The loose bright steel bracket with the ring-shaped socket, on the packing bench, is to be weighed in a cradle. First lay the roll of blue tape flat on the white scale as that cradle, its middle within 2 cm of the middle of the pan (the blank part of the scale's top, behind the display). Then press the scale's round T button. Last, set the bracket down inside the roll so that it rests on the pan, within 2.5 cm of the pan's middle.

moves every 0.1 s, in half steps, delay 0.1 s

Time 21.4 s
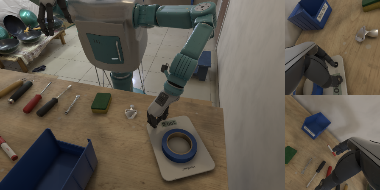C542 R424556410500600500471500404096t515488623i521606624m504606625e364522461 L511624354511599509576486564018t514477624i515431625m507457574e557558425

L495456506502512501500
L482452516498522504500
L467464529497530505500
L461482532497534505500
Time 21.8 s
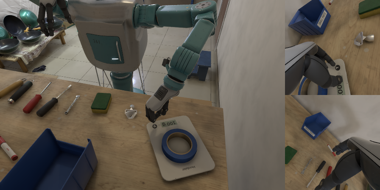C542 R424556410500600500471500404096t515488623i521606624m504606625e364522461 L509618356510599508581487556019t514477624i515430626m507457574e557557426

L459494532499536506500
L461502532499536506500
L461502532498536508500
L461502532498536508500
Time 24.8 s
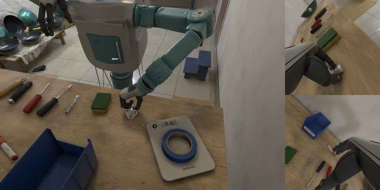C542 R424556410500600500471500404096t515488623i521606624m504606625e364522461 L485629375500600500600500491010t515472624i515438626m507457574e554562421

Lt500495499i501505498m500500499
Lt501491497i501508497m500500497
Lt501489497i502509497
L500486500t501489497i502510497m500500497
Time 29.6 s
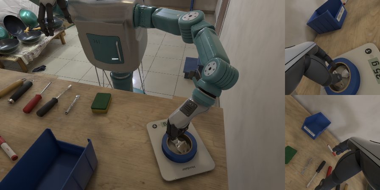C542 R424556410500600500471500404096t515488623i521606624m504606625e364522461 L523612333500600500582500557012t515472624i516434625m506456569e544562414

L492422549m500500502
L493434558m500500502
L492448556m500500502
L491460547m500500502
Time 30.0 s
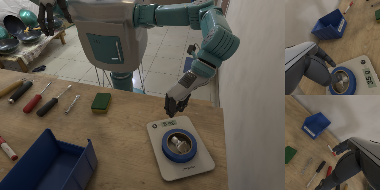C542 R424556410500600500471500404096t515488623i521606624m504606625e364522461 L522597343500600499582500557011t515472624i516434625m506457572e553554423

L495470535m500500502
L498484519
hold
hold
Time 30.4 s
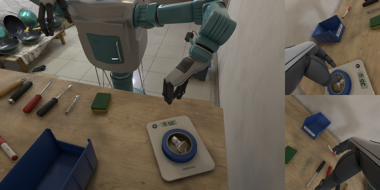C542 R424556410500600500471500404096t515488623i521606624m504606625e364522461 L521592350500600499582500557011t515472624i516434625m507457574e559552429

hold
hold
hold
hold
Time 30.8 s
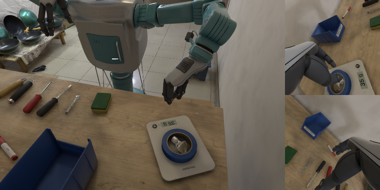C542 R424556410500600500471500404096t515488623i521606624m504606625e364522461 L521592349500600500582500557011t515472624i516434625m507457574e559552429

hold
hold
hold
hold
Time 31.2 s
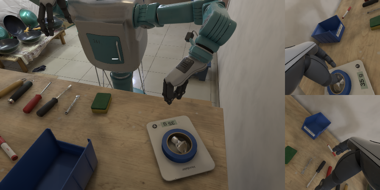C542 R424556410500600500471500404096t515488623i521606624m504606625e364522461 L521592349500600500582500557011t515472624i516434625m507457574e558552429

done
